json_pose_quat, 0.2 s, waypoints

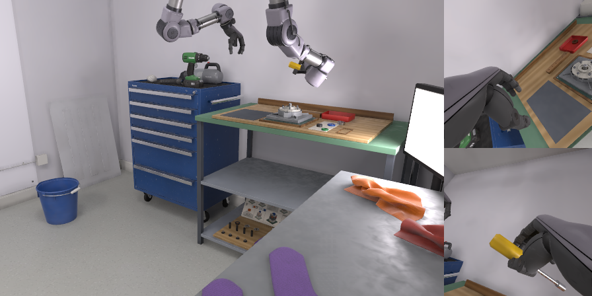R 520 -1 1139, 45 83 -35, 45 13 88, 22, tips 15 22 124, 21 59 127, 5 59 125, -12 43 56, -28 40 51. L 400 345 1201, -1 0 -100, -100 -9 1, 54, tips 15 -12 125, 24 -82 125, 5 -81 125, -11 -40 66, -27 -38 59. Base. Camera -883 -1126 1243, 60 74 -29, 78 -63 1
{"right": {"position": [0.520, -0.001, 1.139], "rotation": [0.044, 0.333, 0.749, 0.570], "gripper": 0.022, "thumb": [0.015, 0.022, 0.124], "index": [0.021, 0.059, 0.127], "middle": [0.005, 0.059, 0.125], "ring": [-0.012, 0.043, 0.056], "little": [-0.028, 0.040, 0.051]}, "left": {"position": [0.400, 0.345, 1.201], "rotation": [0.002, 0.737, -0.676, -0.002], "gripper": 0.054, "thumb": [0.015, -0.012, 0.125], "index": [0.024, -0.082, 0.125], "middle": [0.005, -0.081, 0.125], "ring": [-0.011, -0.040, 0.066], "little": [-0.027, -0.038, 0.059]}, "base": [0.000, 0.000, 0.000]}

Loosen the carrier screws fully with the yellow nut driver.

{"right": {"position": [0.520, -0.002, 1.139], "rotation": [0.043, 0.334, 0.750, 0.569], "gripper": 0.008, "thumb": [0.020, 0.064, 0.106], "index": [0.019, 0.038, 0.118], "middle": [0.005, 0.040, 0.114], "ring": [-0.012, 0.042, 0.056]}, "left": {"position": [0.399, 0.344, 1.202], "rotation": [0.001, 0.739, -0.673, 0.001], "thumb": [0.015, -0.012, 0.124], "ring": [-0.012, -0.040, 0.066]}, "base": [0.049, -0.018, -0.275]}
